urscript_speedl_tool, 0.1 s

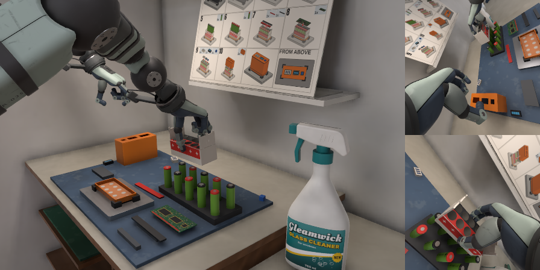R -27 240 756, 8 100 3, 75 -8 65, 42, tips 13 11 104, 20 65 105, 5 65 105, -8 34 49. L -256 192 966, 0 100 0, -98 0 17, 31, tips 12 -9 91, 13 -70 92, 5 -37 62, -8 -34 55. Base. Camera 378, -1 28 96, 100 2 0

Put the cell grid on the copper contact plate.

speedl(in_tool([0.118, -0.169, -0.019, -0.06, 0.01, 0.03]), a=5) # right
rq_move(171) # right
set_thumb([0.000, 0.000, 0.000]) # right
set_index([0.000, 0.000, 0.000]) # right
set_middle([0.000, 0.000, 0.000]) # right
set_ring([0.000, 0.000, 0.000]) # right
speedl(in_tool([0.000, 0.000, 0.000, 0.00, 0.00, 0.00]), a=5) # left
rq_move(155) # left
set_thumb([0.000, 0.000, 0.000]) # left
set_index([0.000, 0.000, 0.000]) # left
set_middle([0.000, 0.000, 0.000]) # left
set_ring([0.000, 0.000, 0.000]) # left
set_base([0.000, 0.000, 0.00])
